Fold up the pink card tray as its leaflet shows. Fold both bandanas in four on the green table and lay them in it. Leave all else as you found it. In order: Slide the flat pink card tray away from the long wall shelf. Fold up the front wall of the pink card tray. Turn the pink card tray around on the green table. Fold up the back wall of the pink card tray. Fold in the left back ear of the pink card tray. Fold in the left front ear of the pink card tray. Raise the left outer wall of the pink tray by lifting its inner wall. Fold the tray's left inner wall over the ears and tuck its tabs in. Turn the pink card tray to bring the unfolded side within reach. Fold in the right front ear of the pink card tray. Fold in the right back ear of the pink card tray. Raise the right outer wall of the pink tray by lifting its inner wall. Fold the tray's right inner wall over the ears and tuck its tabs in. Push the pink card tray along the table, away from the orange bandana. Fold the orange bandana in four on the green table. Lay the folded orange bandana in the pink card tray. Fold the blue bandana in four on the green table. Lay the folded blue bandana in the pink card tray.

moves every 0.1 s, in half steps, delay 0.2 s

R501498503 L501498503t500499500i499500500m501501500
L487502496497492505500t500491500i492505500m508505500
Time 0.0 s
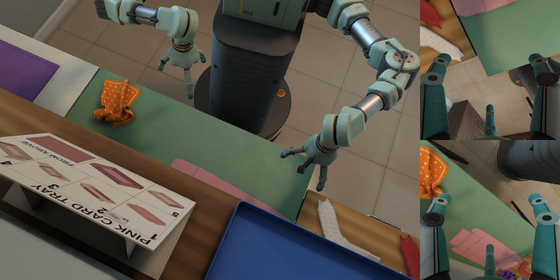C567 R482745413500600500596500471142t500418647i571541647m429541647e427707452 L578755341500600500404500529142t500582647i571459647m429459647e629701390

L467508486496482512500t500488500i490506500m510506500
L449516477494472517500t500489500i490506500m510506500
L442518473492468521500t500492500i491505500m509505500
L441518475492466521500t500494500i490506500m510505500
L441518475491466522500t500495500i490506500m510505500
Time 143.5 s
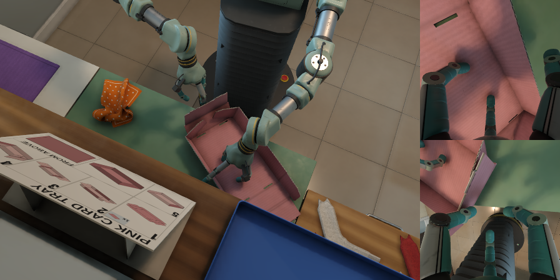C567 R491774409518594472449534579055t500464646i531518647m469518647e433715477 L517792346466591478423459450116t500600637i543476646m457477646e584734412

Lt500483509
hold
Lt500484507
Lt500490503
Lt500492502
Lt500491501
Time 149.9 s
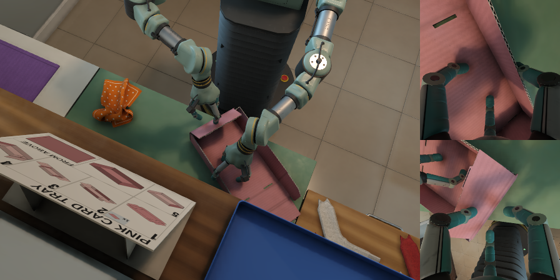C567 R503776391518594472449534579054t500465646i531518647m469518647e447717461 L517792345467592478423460450086t500553646i543474646m457475646e583733412

R509510491t500496501
R506512492t500495502
R505512494t500494502
R505514494
R505514494t500494501
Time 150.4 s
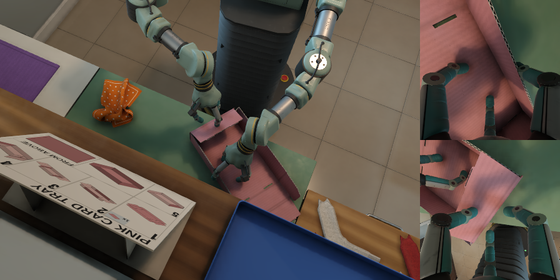C567 R504778389518594472450534579054t500466646i531518647m469518647e448718460 L517792345467592478423460450086t500553646i543474646m457475646e583733412

R504516496
R504518497
R505518498
R505518498
R504518500
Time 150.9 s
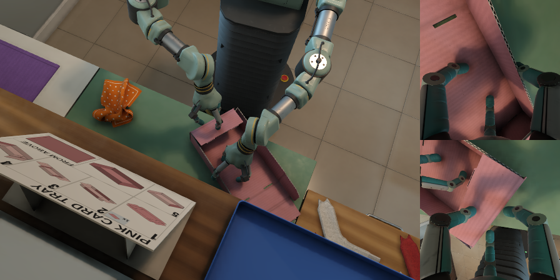C567 R504780388519594471450534579056t500463647i531518647m469518647e449720459 L517792345467592478423460450086t500553646i543475646m457475646e583733412

R503520499t500498501
R502518501
R502516501502500501500t500499501
hold
Rt500500501
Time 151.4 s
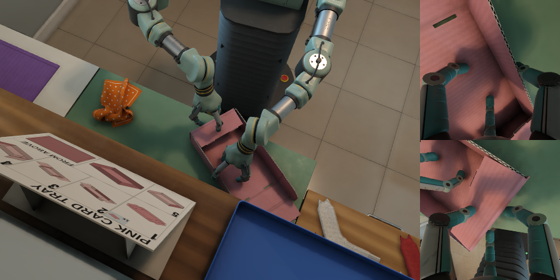C567 R505783388519594471450535579057t500462647i531518647m469518647e449722459 L517792345467592478423460450086t500553646i543475646m457475646e583733412

hold
Rt500501500
R502510501505500503500t500501500
R502514501509500504500
R502518501513500509500t500502500
R502522501517500511500
R503522499521500513500t500502500
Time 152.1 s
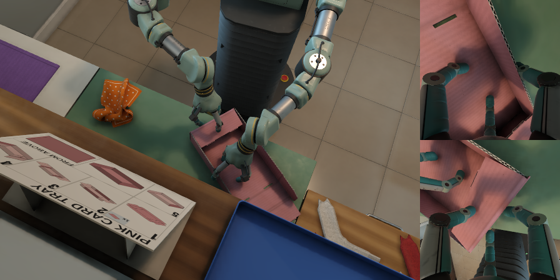C567 R505783388519594471449534579056t500462647i531518647m469518647e449722459 L517792345467592478423460450086t500553646i543475646m457475646e583733412

R502526501522500513500
R502530501524500514500 L505520503
R500500500496500498500t500501501i500499500 L502500501500500500500
Rt500501502
R499502502t500501502
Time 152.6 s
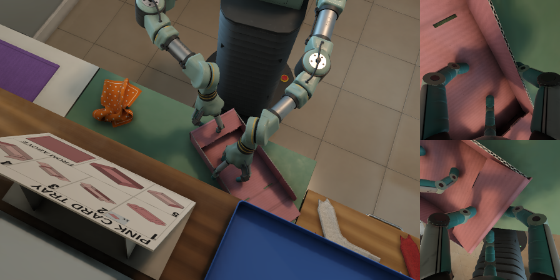C567 R505784387512597481447523582056t500464645i531519647m469518647e456719454 L517792346466591478423460450086t500553647i544475646m457475646e582733412

Ri500498500 Lt500495500
Rm500499500
Ri501497500 Lm500499500
Lt500511500
Rt500499500 Lt500518499m501500500
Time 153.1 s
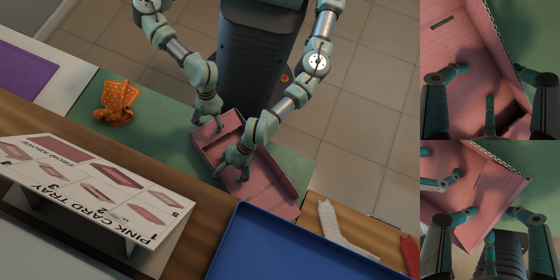C567 R505784387515596477448528581056t500465647i531519647m469519647e453720456 L517792345467592478423460450083t500548647i543474647m457475647e582733412

Lt500523497
Lt500507499
Lt500494501i499499500m499499501
Rt500501499i500498499 Lt500488502
hold
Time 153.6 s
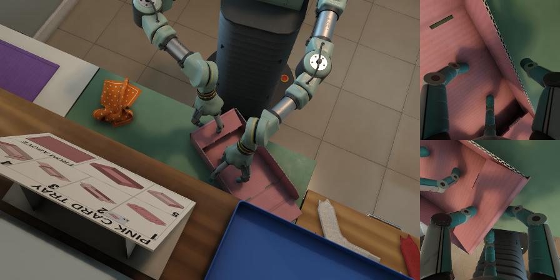C567 R505784387515596477448528581056t500464647i532518647m469518647e453720456 L517792345467592478423460450095t500568645i544475647m458476646e583733412

Lt500495500
Lt500498500
Ri499498500
hold
Rt500502500
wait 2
R500502504i499499500
R498504508
R496506512
R497506514
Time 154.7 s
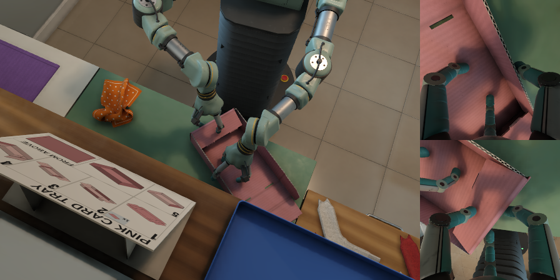C567 R505784387515596477448527581056t500464646i531518646m469518647e453720456 L517792345467592478423460450087t500555647i543475647m458476647e583733412

R495506515t500503500
R495506515i500501500
R494506517
R495506515
R496506513t500506499
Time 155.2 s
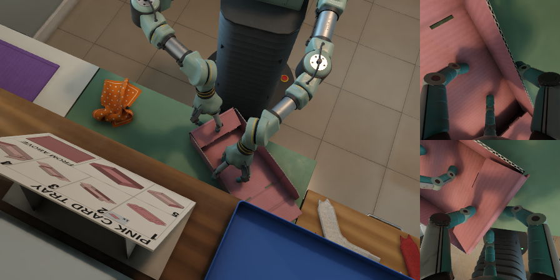C567 R504785389515596476448528581057t500462647i531517646m469518647e451720457 L517792345467592478423460450087t500555647i543475647m457476647e583733412

Rt500507499
Rt500508498
Rt500509498
R497502505
Rt500509498
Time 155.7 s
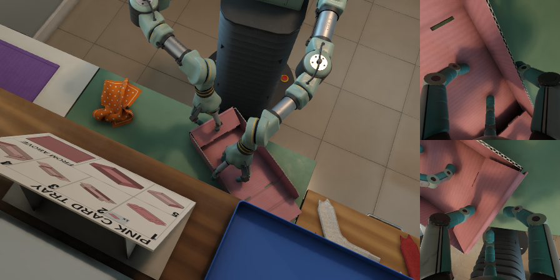C567 R503785390515596476448528581058t500461647i531518646m469518647e450720458 L517792345466592478423460450087t500555647i542474647m456475647e583733412

Rt500509498
Rt500509498
Rt500509498 L504508502
Rt500509498 L504512502
Rt500509498 L503514504
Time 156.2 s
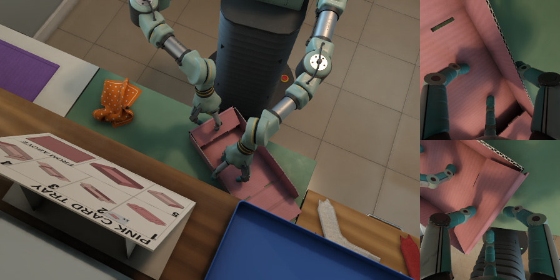C567 R503785390515596476448528581056t500463647i531518646m469518647e450720458 L517792345466592478423460450088t500555647i542474647m455475647e583733412

Rt500509498 L503514504
L501516503t500499500
Rt500509498 Lt500498499
L501516503
Lt500498500
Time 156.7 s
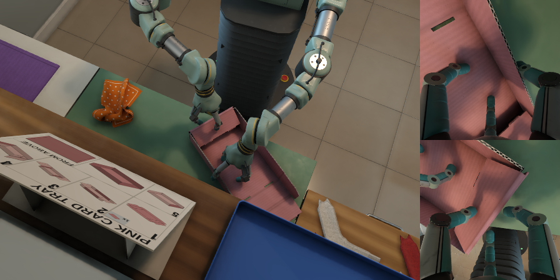C567 R503785390515596476448528581056t500464647i531518646m469518647e450720458 L517792345466592478423460450088t500556647i542475646m455476647e582733412

Lt500499501
L502516501
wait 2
R497498505501500498500
R497492505499500497500 L501518503
R496490507497500496500t500507499
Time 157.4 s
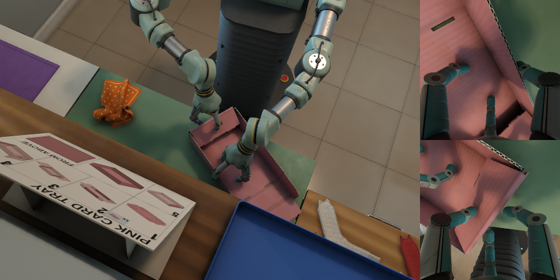C567 R503785390515596476448528581055t500464647i531518646m469518647e450721458 L517792345467592478423460450088t500556647i542476646m455476647e582733412

R495490506
R494492508498502499500t500505499
R493496510t500504499
hold
Rt500503499
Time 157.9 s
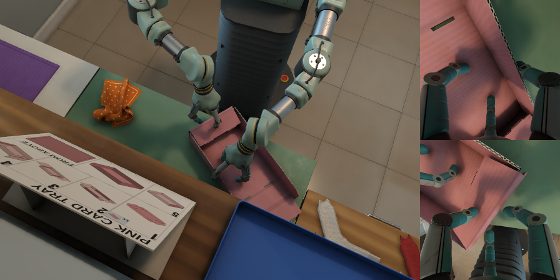C567 R503783391517595475448531580054t500467646i531518646m469518647e448720460 L517792345467592478423460450087t500556647i542476646m455477646e582733412

Rt500503499
R498500504t500502499
hold
hold
Rt500502500
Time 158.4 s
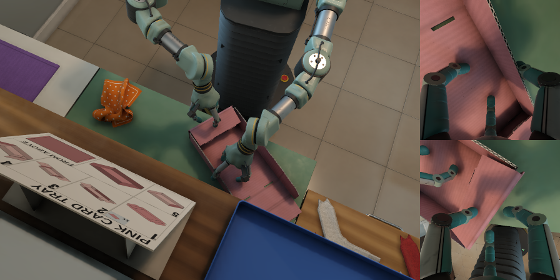C567 R503783392517595474449531580054t500466646i531518646m469518647e447720460 L517792345467592478423460450087t500556647i542476646m455477646e582733412

R499502502t500501500
R500506500502500501500
R500512500504500502500t500501500
R501516498505500503500
R501516498507500504500t500500501
R502516496508500506500
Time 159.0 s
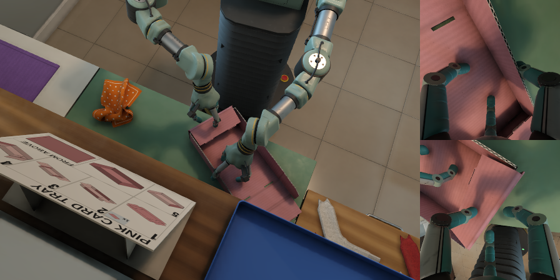C567 R503783392517595474449531580054t500466646i531518646m469518647e448720460 L517792345467592478423460450087t500556647i542476646m455477646e582733412

R503516495510500507500
R505516494510500507500
R504514493512500508500
R505512494513500509500t500500499
R505512494514500507500
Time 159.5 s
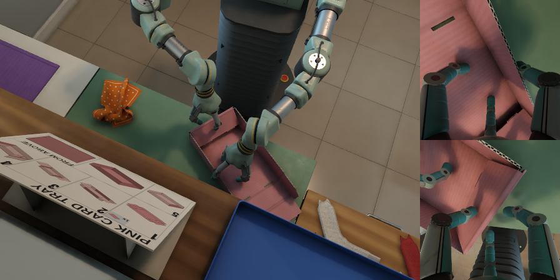C567 R503786391513597479448524582055t500464647i531518646m469518647e452720457 L517792345467592478423460450087t500556647i542476646m455477646e582733412

R506512492514500507500
R506512492512500508500
R505510494512500508500
R502506496
R501502498t500501501
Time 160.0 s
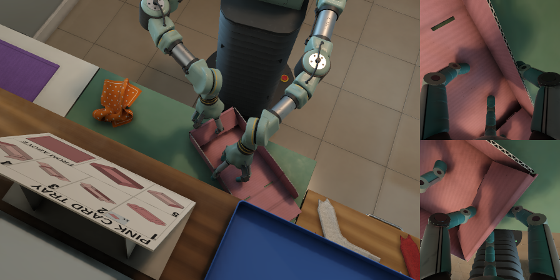C567 R504788389508599489446514583056t500464646i531518646m469518647e459719452 L517792345467592478423460450087t500556647i542476646m455477646e582733412

hold
hold
hold
R499504502504500502500t500501500i499499500m502499500
R498506504507500504500i492495500m509495500
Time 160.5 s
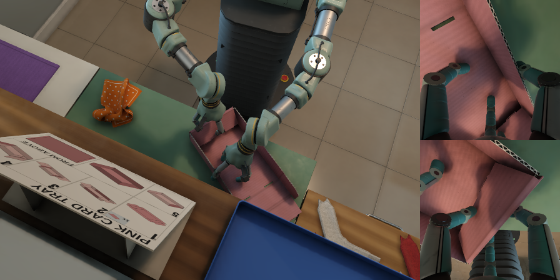C567 R505789388506599492446510584056t500464647i531518646m469518647e462719450 L517792345467592478423460450087t500556647i542476646m455477646e582733412

R498508504510500507500i490494500m511494500
R498508504510500507500i490494500m511494500
R498508504510500507500i490494500m505497500
R498508504509500504500i489493500m498501500
R498506504507500504500i489493500
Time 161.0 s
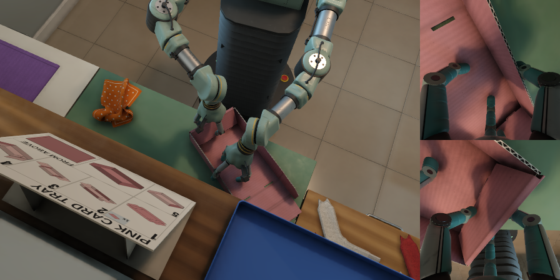C567 R504790389502600497446504584042t500464647i522513647m479513647e466719448 L517792345467592478423460450087t500556647i542476646m455477646e582733412

R499506502t500507498i495496496m508495496
hold
Rt500508499i497497496m511493497
Rt500506499
Rt500506499i496496498
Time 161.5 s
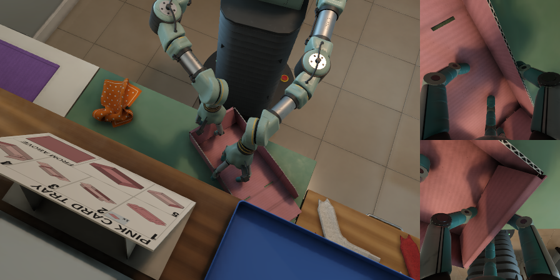C567 R504792389500600500446500584032t500466646i515510646m483510645e467719448 L517792345467592478423460450087t500556647i542476646m455477646e582733412

Rt500507498i494495497m505495498
Rt500508497i493494496m506495497
Rt500509497i492493496m507494496
Rt500509497m508493496
Rt500509498i493493496m508493496
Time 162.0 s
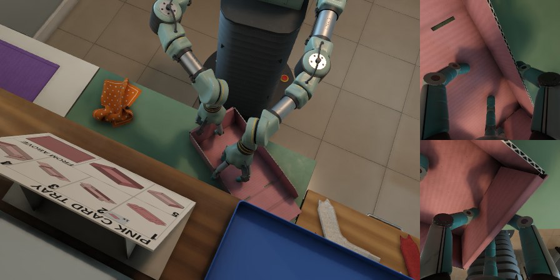C567 R504792389500600501446500584025t500470646i512509644m487509645e467719448 L517792345467592478423460450087t500556647i542476646m455477646e582733412

Rt500509497i492492495m508492495
Rt500511497i491491495m509492495
Rt500512496i491491494m509491494
Rt500513496i491490494m510490494
Rt500514495i490489493m510489493
hold
Rt500516494i489487492m511488492
R502498501t500517493i489487491m512487491
Rt500519492i488486490m513486490
Ri487486490m513486489
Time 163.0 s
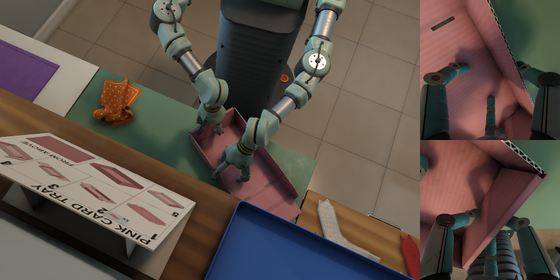C567 R504792390500600501446500584016t500473646i508508644m493508644e467719448 L517792345467592478423460450087t500556647i543476646m455477646e582733412

R500498500t500520491i487485489m513485488
Rt500521491i486484489m514484488
Rt500522490i486484488m515484487
Rt500523489i485483487m515483486
hold
Rt501525488i484483485m516483485
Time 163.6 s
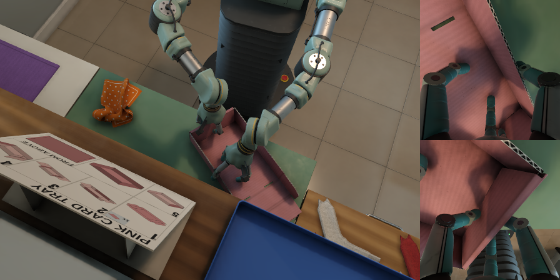C567 R504792390500600500446500584015t500473645i507507644m494507643e467719448 L517792345467592478423460450087t500556647i543476646m455477646e582733412

Ri483482484m517482484
Rt501525488i482482484m518482484
hold
Rt501521489i481485484m519484483
R504494497t501517492i477488482m523487482
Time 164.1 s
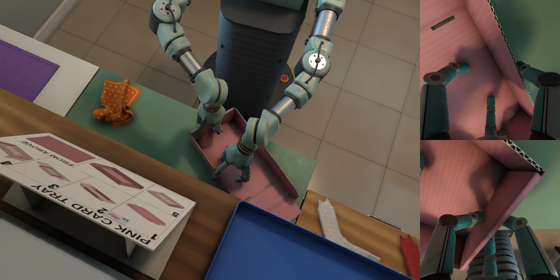C567 R503792390500600501446499584004t500482643i506503642m494502642e467719448 L517792345467592478423460450087t500556647i543476646m456477646e582733412

L501518503
hold
Rt501517490i477487481m523487481
Rt501518490m524486481
Rt501518490
Rt501518490
R503498499t501518490
R502500501t501518490m524486480
R502502501t501518490
Rt501518490i476486481
R500504500t501518490
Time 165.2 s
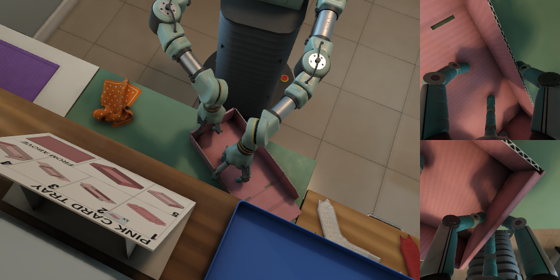C567 R504792390500600501446499584003t500483643i505503643m495503643e467719448 L517792345467592478423460450087t500556647i543476646m456477646e582733412

R501506498t501518490
R503508499t501518490
R502510501t501518490
Rt501518490
Rt501518490
Rt501518490 L501520503
Rt501518490
Rt501518490
Rt501518490
Rt501518490
Rt501518490
